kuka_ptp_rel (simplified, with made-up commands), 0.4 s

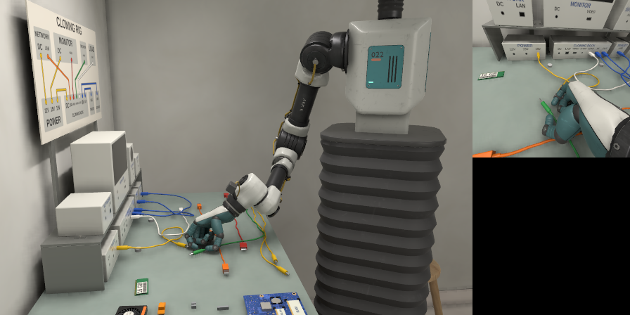R joints -27 19 98 -32 -52 127, 304 -427 0, 52 2 -85, 4 -100 -1, 11, tips 17 28 107, 17 66 108, 6 43 74, -10 41 65, -21 40 59. Torso joints 446. Base. Camera 1146 42 470, -90 -39 -21, -40 92 0

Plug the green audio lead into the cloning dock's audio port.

PTP_REL {A1 4.44, A2 -4.31, A3 -1.66, A4 -3.35, A5 -8.72, A6 3.44}
GRIP(11.1)
SET_ring({ring_x 0.0, ring_y -1.1, ring_z 0.5})
SET_little({little_x -0.4, little_y -1.1, little_z 0.8})
